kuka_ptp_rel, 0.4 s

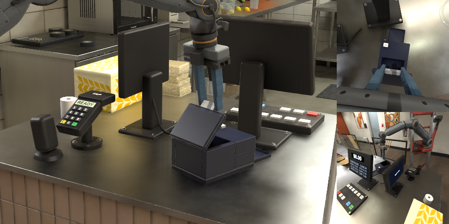R joints 77 47 58 3 65 -14, 220 -776 197, 8 -15 -99, -90 -43 0, 50. Torso joints 668. Camera -1163 -272 625, 92 -26 -30, -26 -96 1

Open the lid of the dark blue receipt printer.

PTP_REL {A1 1.27, A2 -12.04, A3 17.99, A4 0.79, A5 -7.92, A6 -2.10}
GRIP(47.0)
